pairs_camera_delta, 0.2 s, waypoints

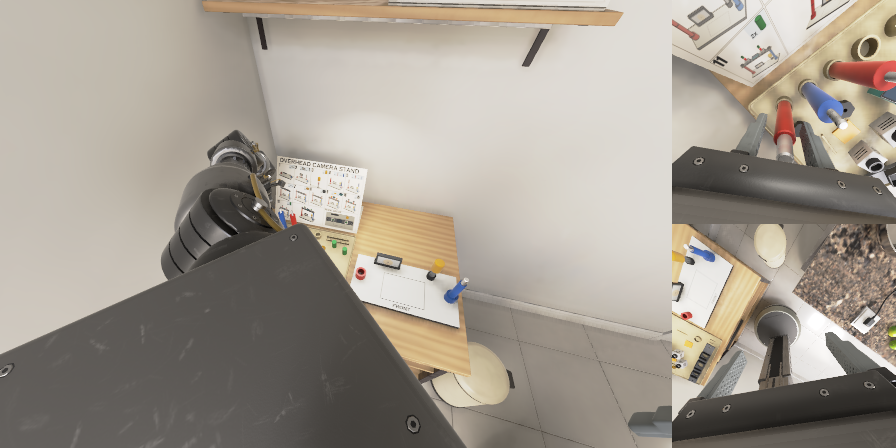R 340 236 188, 0 66 75, 53 64 -56, 110. L -296 -46 1015, 0 66 75, 43 68 -60, 47. Base. Head 58 49. Camera 833, 0 -66 -75

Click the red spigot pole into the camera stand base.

R: position x=+0 y=+0 z=+0 | L: position x=+0 y=+3 z=+3 rotation rx=+0.1 ry=+0.0 rz=+0.0 | base forward=+0 left=+0 turn_left=+0.0 | head pan=-0.1 tilt=+0.0
